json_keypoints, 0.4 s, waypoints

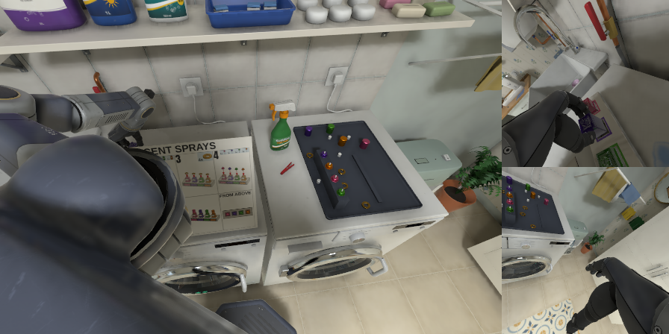R 344 -341 255, 0 0 -100, 100 0 0, 96, tips 15 -12 123, 21 106 124, 4 106 125, -13 107 122, -28 104 102. L 244 711 105, 0 0 -100, 52 -85 0, 26, tips 15 -25 124, 24 -67 125, 6 -67 125, -10 -43 56, -22 -42 51. Base. Head 39 52. Camera 90 49 677, 48 39 -79, 63 -78 0
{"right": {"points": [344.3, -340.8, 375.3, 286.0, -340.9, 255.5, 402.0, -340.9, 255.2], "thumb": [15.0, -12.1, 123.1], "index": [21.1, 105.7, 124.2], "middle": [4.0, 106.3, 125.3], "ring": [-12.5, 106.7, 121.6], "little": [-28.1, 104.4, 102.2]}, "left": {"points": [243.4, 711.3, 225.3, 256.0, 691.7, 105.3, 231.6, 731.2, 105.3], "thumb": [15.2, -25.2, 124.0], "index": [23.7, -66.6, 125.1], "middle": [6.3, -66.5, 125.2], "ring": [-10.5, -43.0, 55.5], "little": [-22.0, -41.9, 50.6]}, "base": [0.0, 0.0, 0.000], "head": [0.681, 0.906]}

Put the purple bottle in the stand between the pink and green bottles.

{"right": {"points": [344.6, -341.0, 375.3, 286.2, -340.9, 255.4, 402.2, -340.9, 255.1], "thumb": [14.9, -12.0, 123.1]}, "left": {"points": [242.5, 711.8, 222.3, 250.8, 698.4, 102.3, 234.5, 725.3, 102.2], "thumb": [17.4, -49.4, 116.7], "index": [21.6, -54.6, 122.0], "middle": [5.6, -54.4, 120.1], "ring": [-10.7, -43.4, 55.3], "little": [-21.6, -41.8, 50.6]}, "base": [-0.1, 0.0, 0.000]}
